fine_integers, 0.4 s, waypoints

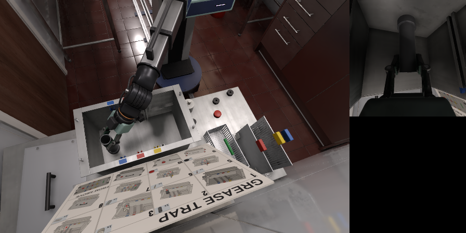R 679 -559 106, 24 -67 -71, 94 34 0, 39. Camera 931 -418 767, -38 19 -91, 32 95 6
67865,-55852,10595,13970,19939,-5785,3872

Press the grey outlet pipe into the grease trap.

67883,-55883,8664,13965,19941,-5794,2923
